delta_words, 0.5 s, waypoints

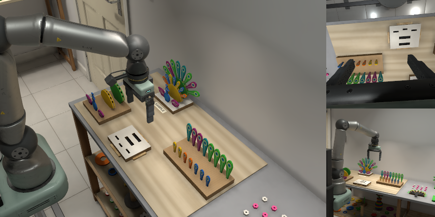R -78 682 789, 0 100 0, -58 0 82, 110. Camera 971, 0 65 76, 100 0 0

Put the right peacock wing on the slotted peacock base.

R left 18 down 7 away 23 close 40
